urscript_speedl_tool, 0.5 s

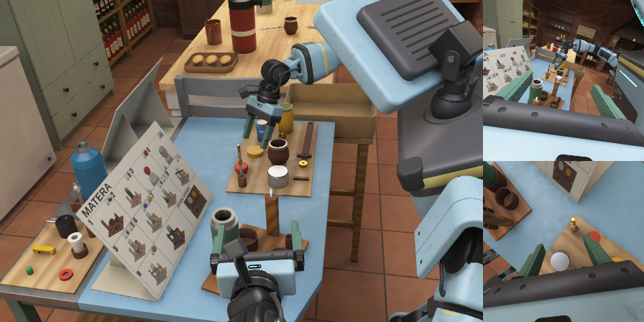R -15 731 1168, -34 90 -28, -62 1 78, 72. L -13 525 553, 5 7 100, 100 -5 -4, 110. Base. Camera 909, -4 57 82, 100 8 0

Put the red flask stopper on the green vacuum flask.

speedl(in_tool([-0.090, 0.144, 0.136, 0.05, -0.03, -0.10]), a=5) # right
rq_move(88) # right
speedl(in_tool([0.000, 0.000, 0.000, 0.00, 0.00, 0.00]), a=5) # left
rq_move(0) # left
set_base([0.000, 0.000, 0.000])
